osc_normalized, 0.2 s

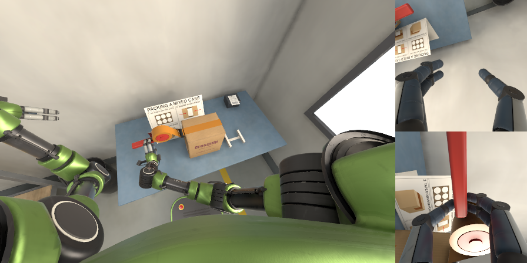R 490 204 266, 99 11 -1, -1 18 98, 16, tips 0 -17 145, 12 16 146, -12 15 145. L 511 519 560, 53 -6 -84, 22 97 6, 66, tips 0 42 146, 12 -41 147, -12 -41 147. Base. Camera 101 -8 958, 51 -9 -86, -17 -99 0

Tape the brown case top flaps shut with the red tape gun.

[0.003, -0.047, 0.003, 0.025, 0.003, -0.002, 0.98, 0.000, 0.000, 0.000, 0.000, 0.000, 0.000, 0.000, 0.000, 0.000, 0.000, 0.000, 0.000, 0.000, 0.000, 0.000, -0.05, 0.000, 0.000, 0.000, 0.000, 0.000, 0.000, 0.000, 0.000, 0.000, 0.000, 0.000, 0.000]
